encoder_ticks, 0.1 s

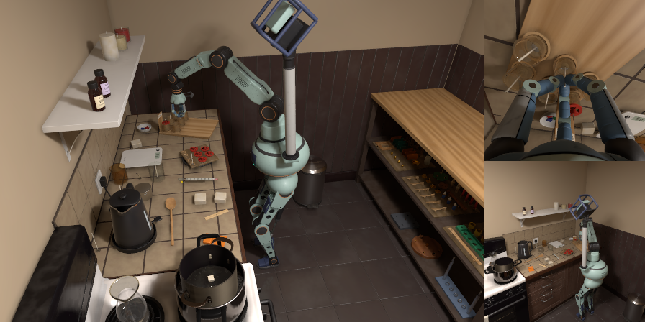R joints 31 40 78 3 57 -110, 510 -307 1002, 1 -1 -100, 22 98 -1, 1, tips 0 -8 146, 8 5 147, -7 4 147. Torso joints 315. Base. Camera 328 1704 2034, -8 -81 -57, -99 11 -2
2400,2508,2934,2078,2701,800,1,0,-8,146,8,5,147,-7,4,147,315,0,0,2048

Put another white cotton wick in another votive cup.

2400,2508,2934,2078,2701,800,5,0,-11,146,11,7,147,-9,5,146,315,0,0,2048
